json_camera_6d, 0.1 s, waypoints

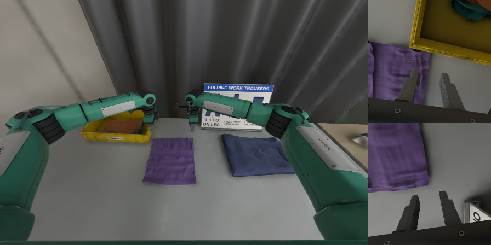R 48 31 750, 0 74 67, -2 -67 74, 33. L -185 32 745, 0 74 67, 0 -67 74, 35. Base. Head 0 42. Camera 629, 0 -74 -67
{"right": {"position": [0.048, 0.031, 0.750], "rotation": [-1.000, 0.011, -0.011, -0.016, -0.673, 0.739], "gripper": 0.033}, "left": {"position": [-0.185, 0.032, 0.745], "rotation": [-1.000, -0.003, 0.003, 0.004, -0.670, 0.742], "gripper": 0.035}, "base": [0.000, 0.000, 0.000], "head": [-0.001, 0.733]}

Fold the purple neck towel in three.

{"right": {"position": [0.047, 0.039, 0.758], "rotation": [-1.000, 0.011, -0.011, -0.016, -0.673, 0.740], "gripper": 0.033}, "left": {"position": [-0.186, 0.040, 0.753], "rotation": [-1.000, -0.003, 0.002, 0.004, -0.670, 0.742], "gripper": 0.035}, "base": [0.001, 0.000, 0.000], "head": [-0.007, 0.733]}
